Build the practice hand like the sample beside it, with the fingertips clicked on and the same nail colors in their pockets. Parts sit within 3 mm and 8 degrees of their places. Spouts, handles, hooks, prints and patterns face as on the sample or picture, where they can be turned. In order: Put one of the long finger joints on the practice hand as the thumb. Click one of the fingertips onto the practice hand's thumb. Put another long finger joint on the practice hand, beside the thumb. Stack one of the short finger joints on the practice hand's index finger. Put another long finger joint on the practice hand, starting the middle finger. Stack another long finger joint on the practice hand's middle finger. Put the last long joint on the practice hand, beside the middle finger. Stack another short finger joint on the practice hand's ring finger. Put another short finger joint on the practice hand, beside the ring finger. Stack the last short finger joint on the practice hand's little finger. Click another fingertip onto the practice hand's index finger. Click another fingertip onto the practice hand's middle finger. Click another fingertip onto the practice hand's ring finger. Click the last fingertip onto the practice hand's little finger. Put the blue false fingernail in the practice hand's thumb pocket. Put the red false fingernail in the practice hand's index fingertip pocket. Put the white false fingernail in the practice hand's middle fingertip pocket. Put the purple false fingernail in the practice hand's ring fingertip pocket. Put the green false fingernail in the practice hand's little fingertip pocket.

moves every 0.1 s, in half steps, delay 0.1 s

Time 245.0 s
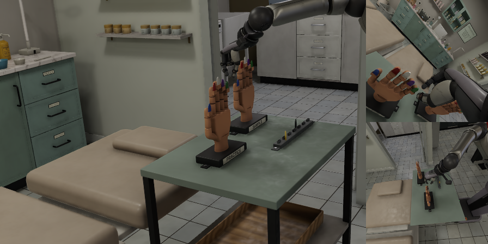C518 R530582615493600505431491571006t513526605i514552606m505538556r491534550e624536607

R564482452m500499504r500500504e553484501
R551490461m500499503
R530496473r500500502
Rm500500502
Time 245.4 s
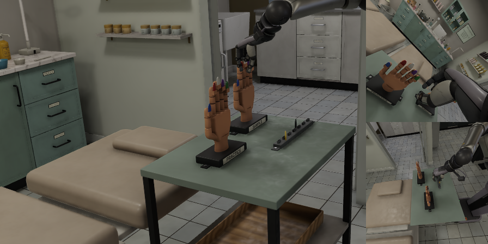C518 R541579607492600506431491571006t513526605i513553606m505536560r492534555e634533607

hold
R500500497
Rm500501501
hold
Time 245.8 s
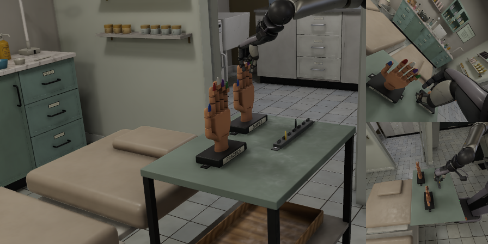C518 R542579606493600505431491571006t513526605i513553606m505536561r492534555e635532607

hold
hold
hold
hold
